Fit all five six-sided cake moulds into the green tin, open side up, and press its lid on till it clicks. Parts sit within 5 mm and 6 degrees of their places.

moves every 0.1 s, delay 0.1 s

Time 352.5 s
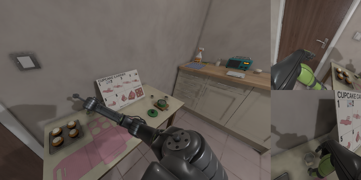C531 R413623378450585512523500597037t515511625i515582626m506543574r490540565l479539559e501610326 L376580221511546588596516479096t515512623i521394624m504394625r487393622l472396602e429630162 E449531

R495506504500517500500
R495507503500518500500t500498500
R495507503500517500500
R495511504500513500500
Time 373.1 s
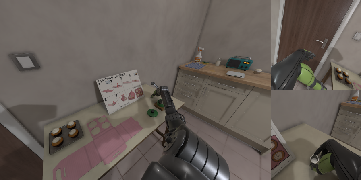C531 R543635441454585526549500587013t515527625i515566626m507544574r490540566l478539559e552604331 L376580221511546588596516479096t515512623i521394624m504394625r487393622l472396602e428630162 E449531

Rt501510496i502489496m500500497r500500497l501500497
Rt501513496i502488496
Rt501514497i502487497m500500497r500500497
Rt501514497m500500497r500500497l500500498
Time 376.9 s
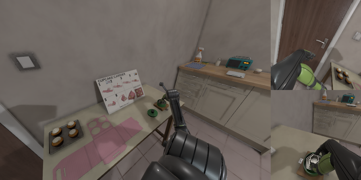C531 R559622408466585540576500565013t515527624i515565625m507545563r490543556l478542551e561622307 L376580221511546588596516479096t515512623i521394624m504394625r487393622l472396602e428630162 E449531

R499504500
R499502499
hold
hold
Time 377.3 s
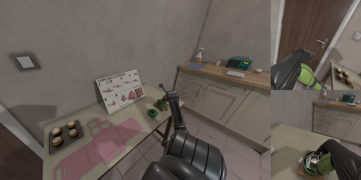C531 R559625408466585540576500565013t515527624i515565625m507545563r490543556l478542551e560623306 L376580221511546588596516479096t515512623i521394624m504394625r487393622l472396602e428630162 E449531

hold
R500500500t500507498i501493498
Rt501500500i500499500
Rt500498500i500502500
Rt500496500i500504500
hold
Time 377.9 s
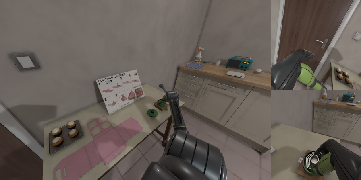C531 R559625408466585540576500565015t516525624i515566625m507545563r490543556l478542551e560623306 L376580221511546588596516479096t515512623i521394624m504394625r487393622l472396602e428630162 E449531

Rt500498500m500500501
Ri500502500m500499505r500497503l500499501
Rm500498507r500498506l501498505
R498498499t500495500i500506500m500498508r500499505l500498504
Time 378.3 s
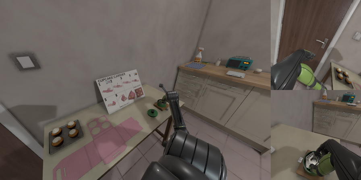C531 R559625408466585540576500565019t515523624i515570625m507544564r490542556l478542551e560623306 L376580221511546588596516479096t515512623i521394624m504394625r487393622l472396602e428630162 E449531

R494495493500499500500i500506500m499500506r500500503l501498506
R491492487500498500500m499501504r500500502
R490493484499492499500t500498500r500500502l501499504
R489495484498486498500m500500502r500500502e512498490
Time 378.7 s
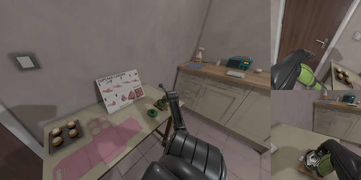C531 R557623405466585540575500566026t515518624i515576625m506543573r490540562l479539557e560624304 L376580221511546588596516479096t515512623i521394624m504394625r487393622l472396602e428630162 E449531

R489497485498484497500r500500502e514497491
R490498486498484498500r500500502e512498492
R491499488498487499500r500500502
R493498491499490499500
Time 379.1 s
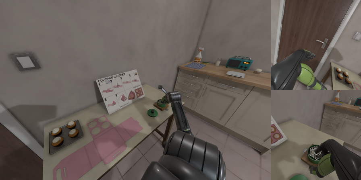C531 R552622399461587529559500580027t515518624i515576625m506543574r490540564l479539559e565623301 L376580221511546588596516479096t515512623i521394624m504394625r487393622l472396602e428630162 E449531

R496499495
hold
hold
R499499500
R498499499
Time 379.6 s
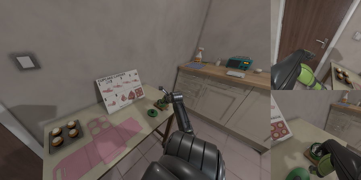C531 R551622396460588525552500585027t515518624i515576625m506543574r490540566l479539559e566623299 L376580221511546588596516479096t515512623i521394624m504394625r487393622l472396602e428630162 E449531

R495500495t500506500i500494500m500500499
R491501490t500503500i500497500m500501500
R486503485499500499500t501508499i501492499m500500499l500501499
R482505481t500499500i500501500m500500501l500501500
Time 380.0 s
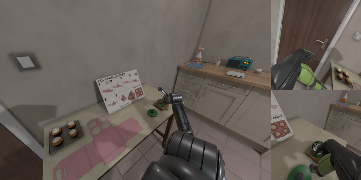C531 R548623393460588525552500585022t515521624i515573625m506543574r490540566l479539559e566624298 L376580221511546588596516479096t515512623i521394624m504394625r487393622l472396602e428630162 E449531

R478508481i500501500
R477513483l500500501
R480516489
R484518495
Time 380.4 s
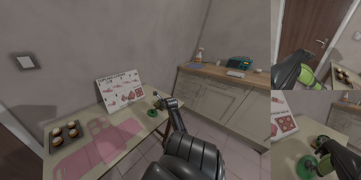C531 R539628386460589524552500585023t515520624i515573625m506543575r490540566l479539560e563628292 L376580221511546588596516479096t515512623i521394624m504394625r487393622l472396602e428630162 E449531

R489515500
R494512501t500506500i500495500
R497507501t500512500i500489500
R499504501t500512500i500489500
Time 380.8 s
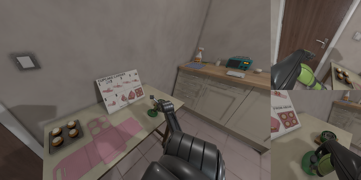C531 R535634385460588524552500585019t515523624i515571625m506543575r490540566l479539560e560631289 L376580221511546588596516479096t515512623i521394624m504394625r487393622l472396602e428630162 E449531

Rt500502500i500498500m500500499
Rt501507498i501493498m500500498r500500499l500500498
Rt501514495i502486495m500500497r500500497
Rt502519493i503482493m500500497l501500497
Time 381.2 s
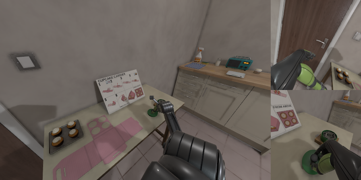C531 R535635386460589524552500585010t515529624i516565625m506543573r490540565l479539559e559631288 L376580221511546588596516479096t515512623i521394624m504394625r487393622l472396602e428630162 E449531

Rm500500497r500500497
Rt502519494i503482494m500500497r500500497l501501497
Rm500500497
Rm500500497r500500497l500500498
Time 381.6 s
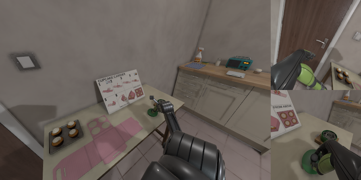C531 R535634386460588524552500585008t515531623i516564624m506543570r490540561l479540556e559631288 L376580221511546588596516479096t515512623i521394624m504394625r487393622l472396602e428630162 E449531

Rm500500497r500500497l500500498
hold
R500498499m500500497r500501498l500501498
R500489499
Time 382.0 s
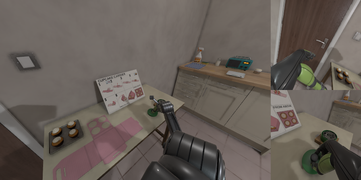C531 R535634386460588524552500585008t515531623i517564625m506544566r491541558l479540553e559631288 L376580221511546588596516479096t515512623i521394624m504394625r487393622l472396602e428630162 E449531

R500479500500502500500e504494511
R500468502500505500500m500501498r499501498l500501499
R503461504500508500500
R511465511500510500500
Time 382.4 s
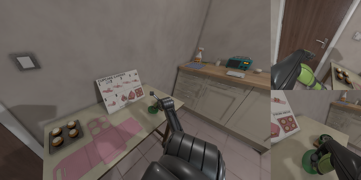C531 R536624386461588526556500583008t515531623i517564625m506544564r490542557l478541552e560629293 L376580221511546588596516479096t515512623i521394624m504394625r487393622l472396602e428630162 E449531

R520475520500511500500
R528487527500511500500
R533496531500510500500
R533500531500510499500e506488516
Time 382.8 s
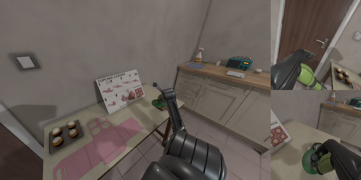C531 R546616395466588532569500573008t515531623i517564625m506545563r490542556l478542551e560624304 L376580221511546588596516479096t515512623i521394624m504394625r487393622l472396602e428630162 E449531

R530502529500509499500e506488514
R522507522501507500500
R514511513501504500500
R506509505
